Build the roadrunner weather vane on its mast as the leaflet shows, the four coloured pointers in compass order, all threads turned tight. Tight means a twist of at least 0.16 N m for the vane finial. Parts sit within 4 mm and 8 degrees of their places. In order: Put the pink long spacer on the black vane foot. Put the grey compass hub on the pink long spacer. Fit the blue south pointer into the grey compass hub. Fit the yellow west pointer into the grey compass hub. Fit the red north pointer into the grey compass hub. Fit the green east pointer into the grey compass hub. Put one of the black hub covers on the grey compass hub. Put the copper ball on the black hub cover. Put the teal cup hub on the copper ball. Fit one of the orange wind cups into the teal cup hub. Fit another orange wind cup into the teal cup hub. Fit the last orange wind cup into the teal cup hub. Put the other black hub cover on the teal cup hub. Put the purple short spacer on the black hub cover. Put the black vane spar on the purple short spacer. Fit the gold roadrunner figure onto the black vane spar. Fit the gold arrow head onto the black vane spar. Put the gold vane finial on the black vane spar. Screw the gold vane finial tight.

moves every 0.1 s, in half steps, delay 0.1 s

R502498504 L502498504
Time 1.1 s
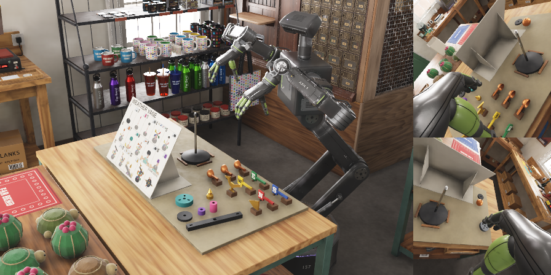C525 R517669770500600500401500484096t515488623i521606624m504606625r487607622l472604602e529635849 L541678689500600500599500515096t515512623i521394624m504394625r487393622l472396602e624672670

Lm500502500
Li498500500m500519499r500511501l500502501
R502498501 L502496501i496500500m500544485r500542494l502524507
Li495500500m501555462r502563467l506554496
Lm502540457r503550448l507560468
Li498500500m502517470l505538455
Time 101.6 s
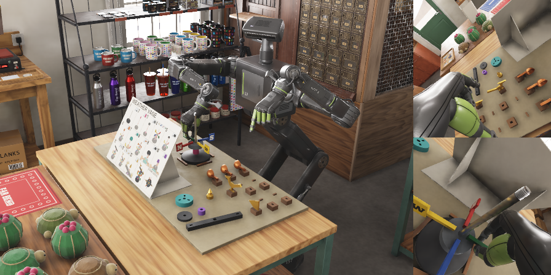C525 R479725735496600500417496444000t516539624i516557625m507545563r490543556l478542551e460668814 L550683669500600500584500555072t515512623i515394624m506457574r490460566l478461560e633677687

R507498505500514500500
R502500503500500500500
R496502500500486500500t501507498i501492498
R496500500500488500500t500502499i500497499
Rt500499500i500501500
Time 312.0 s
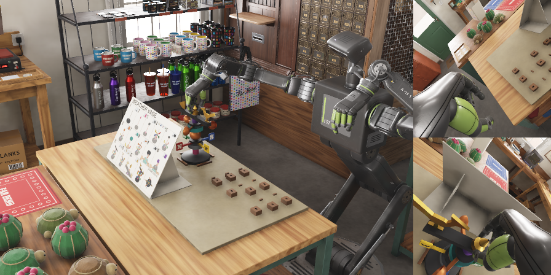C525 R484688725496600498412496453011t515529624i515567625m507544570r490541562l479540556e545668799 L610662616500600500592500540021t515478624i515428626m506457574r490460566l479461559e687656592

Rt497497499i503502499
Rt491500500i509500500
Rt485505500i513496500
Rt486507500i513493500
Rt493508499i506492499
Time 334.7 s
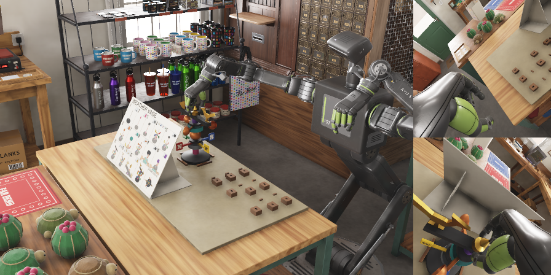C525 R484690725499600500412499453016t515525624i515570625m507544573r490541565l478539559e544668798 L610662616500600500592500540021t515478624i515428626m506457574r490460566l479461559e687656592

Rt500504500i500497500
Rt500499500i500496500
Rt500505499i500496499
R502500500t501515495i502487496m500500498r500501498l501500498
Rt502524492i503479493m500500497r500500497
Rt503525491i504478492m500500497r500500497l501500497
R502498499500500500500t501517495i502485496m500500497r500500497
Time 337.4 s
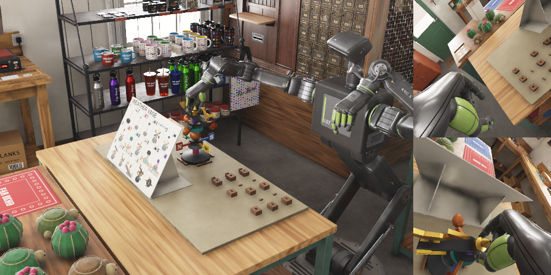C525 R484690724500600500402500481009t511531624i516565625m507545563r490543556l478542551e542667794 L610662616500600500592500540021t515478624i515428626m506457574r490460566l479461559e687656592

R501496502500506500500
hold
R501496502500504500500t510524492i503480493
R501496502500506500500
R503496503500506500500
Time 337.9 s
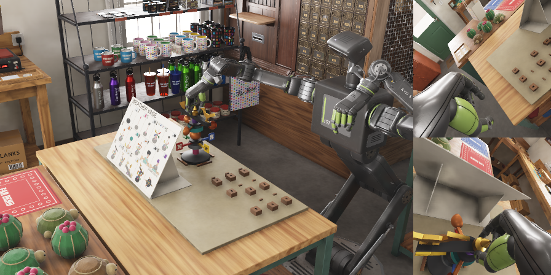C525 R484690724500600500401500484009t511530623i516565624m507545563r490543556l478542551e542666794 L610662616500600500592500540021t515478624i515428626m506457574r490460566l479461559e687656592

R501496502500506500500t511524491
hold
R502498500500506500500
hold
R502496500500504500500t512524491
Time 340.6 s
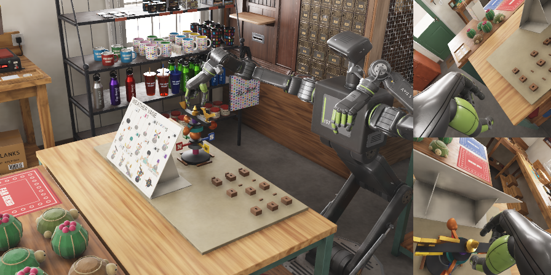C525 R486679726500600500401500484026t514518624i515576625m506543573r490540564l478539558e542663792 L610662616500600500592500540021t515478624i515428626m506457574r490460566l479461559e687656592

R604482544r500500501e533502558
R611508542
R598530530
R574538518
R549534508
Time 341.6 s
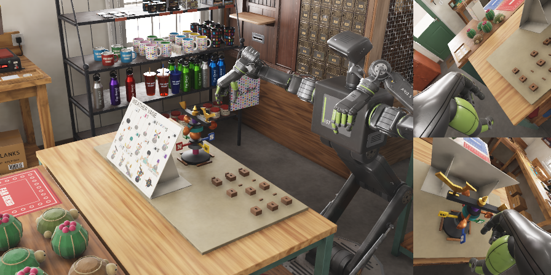C525 R518682737500600500401500484032t515514624i515579625m506544574r490540566l478539559e552668810 L610662616500600500592500540021t515478624i515428626m506457574r490460566l479461559e687656592

hold
hold
R500498500
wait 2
R488488491500504500500t501504500i500497500
R472474479500510500500t501512500i500488500
R446462460500520500500t500512500
R423456444500530502500t500507500e455454415
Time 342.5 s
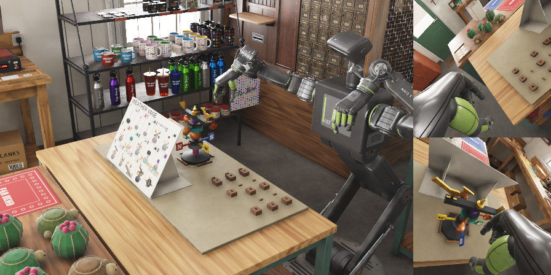C525 R514680735500600500401500487026t515518624i515575625m506544574r490540566l478539559e550666806 L610662617500600500592500540021t515478624i515428626m506457574r490460566l479461559e687656592

R408462432502536500500t500505499i500495499m500500499r500500499l501500500
R399470425501540502500t500502500i500497500m500499500r499500500
R399486426500540502500t500499500i500501500r500500501
R404498431500538502500t501508498i501492498m500500499r500500499l500500499
R423528446501532502500t500501500i500499500m500501501r501500500l500500501
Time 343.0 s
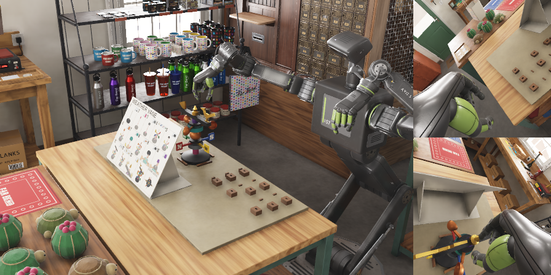C525 R490671717501600500402501520013t515527624i516567625m506543574r490540566l479539559e538655778 L610662616500600500592500540021t515478624i515428626m506457574r490460566l479461559e687656592

R444554461501524504500t500507499i500494499m500500499r500500499l500500499e489510436
R467576482499514504500t501513496i502488496m500500497r500500497l500500498
R487582495t500501500i499500500m500500501r499500500l501500500
R498566501t500504499i500496499m500500499r500500499l500500499
R500542502t499490503i498509503m500500502r500500502l500500502
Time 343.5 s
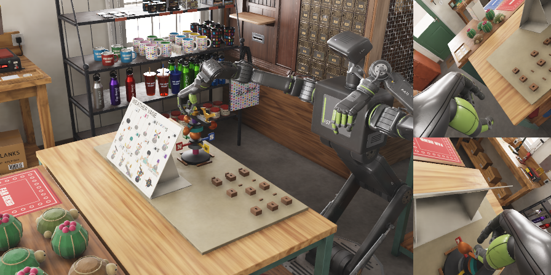C525 R476687707500600500407500538000t516538621i517556622m506543572r490540564l479539558e535659764 L610662616500600500592500540021t515478624i515428626m506457574r490460566l479461559e687656592

R502518500
Rm500500502
hold
hold
hold
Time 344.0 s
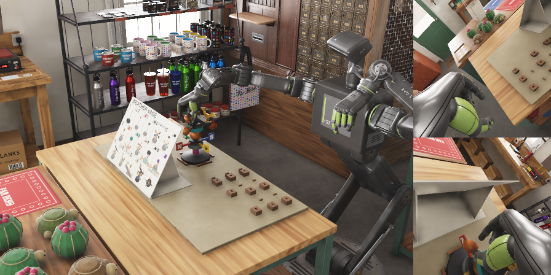C525 R476693707500600500407500538010t515528624i515565625m506543574r490540566l478539560e534663765 L610662616500600500592500540021t515478624i515428626m506457574r490460566l479461559e687656592

hold
R501498502
hold
R501498502
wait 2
R500514502500504500500
R495532503500508500500
R495536503
R497530503500504500500
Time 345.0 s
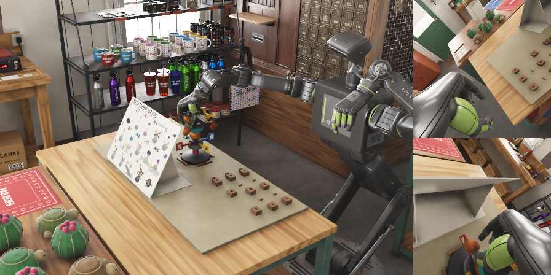C525 R475696708500600500408500540010t515528624i515565625m506543574r490540566l478539560e534664765 L610662616500600500592500540021t515478624i515428626m506457574r490460566l479461559e687656592

R495516505500512500500
R492504508500522500500
R489498510500524500500e498492473
R492498508500518500500
R504498499500496500500
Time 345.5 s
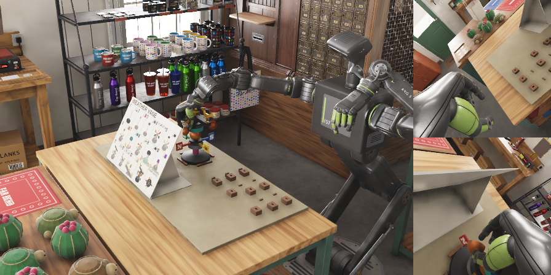C525 R473701709501600500415501552011t515528624i515565625m506543574r490540566l478539560e534666762 L610662616500600500592500540021t515478624i515428626m506457574r490460566l479461559e687656592

R516498492500472500500
R518498494500468500500
R516498496500478500500
R509498498500488500500
hold
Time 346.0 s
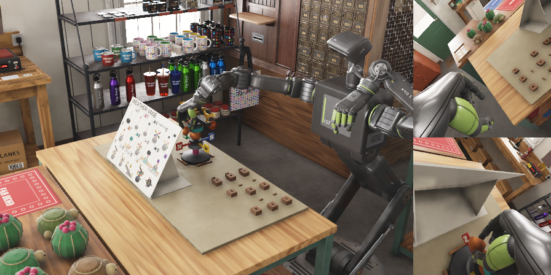C525 R476700708500600500408500539011t515528624i515565625m506543574r490540566l478539560e534666766 L610662616500600500592500540021t515478624i515428626m506457574r490460566l479461559e687656592

hold
R502498500
hold
hold
R499480504500506500500
R497460505500510500500
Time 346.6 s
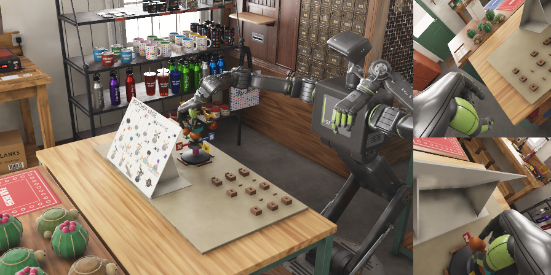C525 R476700708501600500407501537011t515528624i515565625m506543574r490540566l478539560e534666766 L610662616500600500592500540021t515478624i515428626m506457574r490460566l479461559e687656592

R500442508
R509428515500496502500t500494500i500506500e507464506
R521406524500482500500t500486500i500515500
R531392534500472500500
R538400545498462500500i500508500
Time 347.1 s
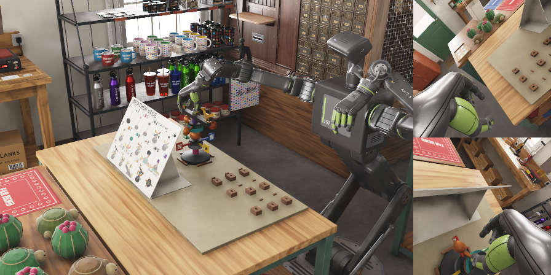C525 R478681711500600500406500533024t515519624i515575625m506543574r490540566l478539560e535658767 L610662616500600500592500540021t515478624i515428626m506457574r490460566l479461559e687656592

R545420550498454500500
R550456558500448500500
R553492559500446498500
R550512556500450498500e531528592
R544520548499458498500
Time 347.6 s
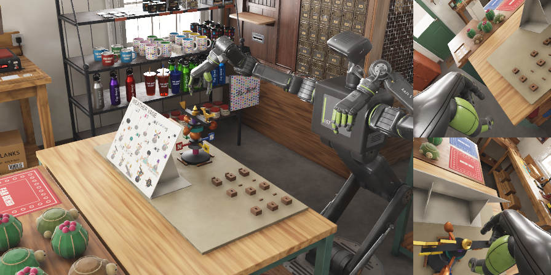C525 R491668726500600500401500488032t515514624i515579625m506543574r490540566l478539560e541658787 L610662616500600500592500540021t515478624i515428626m506457574r490460566l479461559e687656592

R533518533499470498500
R522512520500480500500
R510504509500490500500
hold
hold
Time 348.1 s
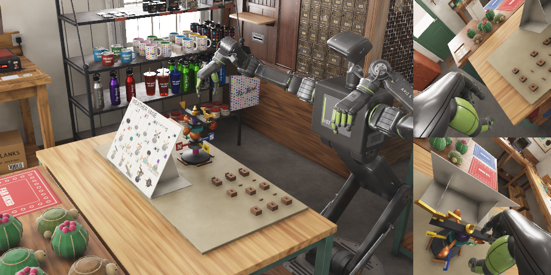C525 R497672732500600500405500468032t515514624i515579625m506543574r490540566l478539560e547663801 L610662616500600500592500540021t515478624i515428626m506457574r490460566l479461559e687656592

R502498499
hold
R508490500t500501500
R519474499
R532452494t500495500i500505500
R544436490
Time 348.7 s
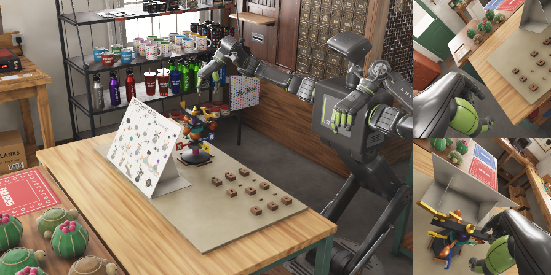C525 R498670732500600500405500468031t515515624i515579625m506543574r490540566l478539560e546662800 L610662616500600500592500540021t515478624i515428626m506457574r490460566l479461559e687656592

R543438492
R532454494
R519474497
hold
R502496500
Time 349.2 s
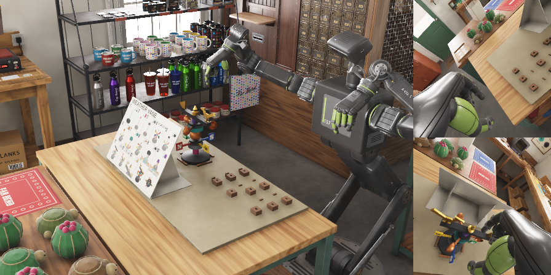C525 R507657730500600500405500468039t515510624i515584625m506543574r490540566l478539560e546656796 L610662616500600500592500540021t515478624i515428626m506457574r490460566l479461559e687656592

hold
hold
hold
hold
hold
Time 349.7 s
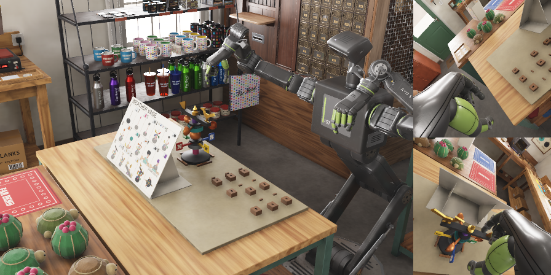C525 R507657730500600500405500468039t515510624i515584625m506543574r490540566l478539560e546656796 L610662616500600500592500540021t515478624i515428626m506457574r490460566l479461559e687656592

hold
hold
hold
hold
hold
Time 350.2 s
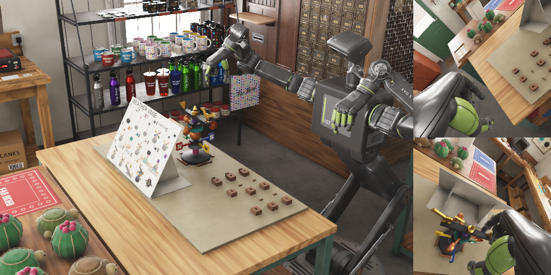C525 R507657730500600500405500468039t515510624i515584625m506543574r490540566l478539560e546656796 L610662616500600500592500540021t515478624i515428626m506457574r490460566l479461559e687656592

done
